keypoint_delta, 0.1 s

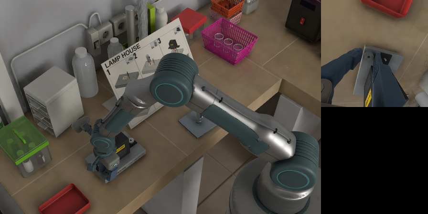R -209 1278 828, -11 99 11, -68 -16 72, 32. Camera 1328, 0 75 66, 100 0 0

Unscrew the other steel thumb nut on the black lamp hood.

R503469502509500505489498495
